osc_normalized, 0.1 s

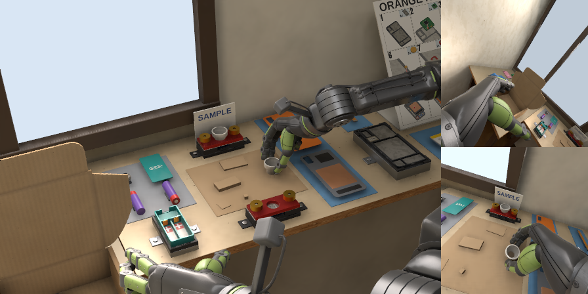R 597 -100 27, 16 35 -92, 90 -43 0, 36, tips 15 21 125, 24 72 125, 6 71 125, -10 41 66, -22 39 60. L 275 405 289, 76 -53 -38, -60 -79 -9, 96, tips 15 12 123, 21 -106 124, 4 -106 125, -13 -107 122, -28 -104 102. Base. Camera -271 795 900, 63 -54 -56, -67 -74 -4

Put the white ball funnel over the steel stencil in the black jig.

[0.000, 0.000, 0.000, 0.000, 0.000, 0.000, 0.43, 0.001, 0.019, 0.000, 0.000, 0.011, 0.001, 0.000, -0.026, 0.000, 0.000, 0.000, 0.000, 0.000, 0.000, 0.000, 0.000, 0.000, 0.000, 0.000, 0.000, 0.000, -1.00, 0.000, 0.000, 0.000, 0.000, 0.000, 0.000, 0.000, 0.000, 0.000, 0.000, 0.000, 0.000, 0.000, 0.000, 0.000, 0.000, 0.000, 0.000]
